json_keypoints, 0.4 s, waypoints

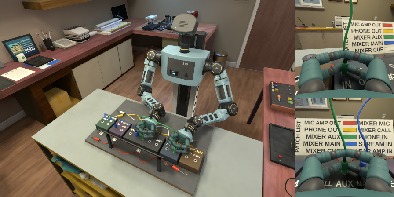R 670 -5 99, 100 -1 -2, -1 -100 2, 0, tips 19 -4 107, 19 6 107, -19 11 107, -19 -12 107. L 670 178 97, 98 -18 -2, -18 -98 2, 0, tips 19 4 107, 19 -6 107, -19 -12 107, -19 12 107. Base. Camera 1132 319 777, -68 -40 -61, -48 88 -4
{"right": {"points": [549.8, -3.7, 101.3, 669.9, 5.5, 99.0, 669.7, -14.5, 99.4], "thumb": [18.6, -3.9, 106.6], "index": [18.6, 5.9, 107.0], "middle": [-18.6, 11.3, 107.4], "ring": [-18.6, -12.3, 107.4]}, "left": {"points": [551.9, 199.2, 100.1, 668.3, 168.2, 97.7, 671.8, 187.8, 97.3], "thumb": [18.6, 3.6, 106.9], "index": [18.6, -6.2, 106.9], "middle": [-18.6, -11.7, 107.0], "ring": [-18.6, 11.8, 107.1]}, "base": [0.0, 0.0, 0.000]}

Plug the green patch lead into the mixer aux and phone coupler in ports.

{"right": {"points": [550.2, -4.2, 95.0, 670.2, 4.8, 92.1, 670.0, -15.2, 92.5], "thumb": [18.6, 6.1, 97.7], "index": [18.6, -10.5, 91.0], "middle": [-18.6, -6.6, 91.6], "ring": [-18.6, 5.8, 91.6]}, "left": {"points": [552.4, 198.9, 93.8, 668.8, 168.1, 90.8, 672.3, 187.7, 90.4], "thumb": [18.6, -6.5, 97.8], "index": [18.6, 10.5, 91.4], "middle": [-18.6, 5.9, 91.9], "ring": [-18.6, -6.0, 91.9]}, "base": [-0.1, 0.1, 0.000]}
